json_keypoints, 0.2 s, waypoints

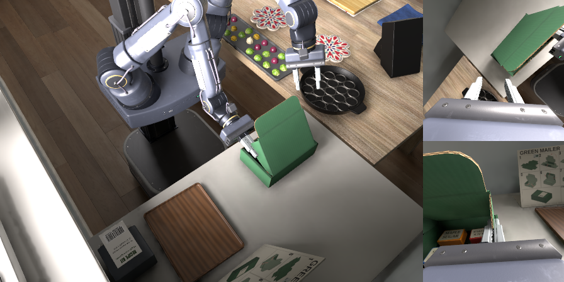R 554 11 99, 97 0 -23, 0 -100 -1, 2. L 524 236 239, 39 -1 -92, -73 -61 -31, 50. Base. Camera 957 -467 1034, -46 34 -82, 61 79 -1
{"right": {"points": [437.0, 10.8, 126.2, 553.9, 21.8, 99.1, 553.9, -0.4, 98.9]}, "left": {"points": [477.4, 236.5, 349.8, 498.7, 214.5, 228.5, 550.1, 257.3, 250.2]}, "base": [0.0, 0.0, 0.000]}

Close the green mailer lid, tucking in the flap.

{"right": {"points": [437.3, 11.1, 125.9, 554.2, 20.9, 98.8, 554.2, 0.9, 98.6]}, "left": {"points": [493.1, 209.1, 360.3, 504.4, 191.8, 237.0, 562.8, 225.1, 257.7]}}
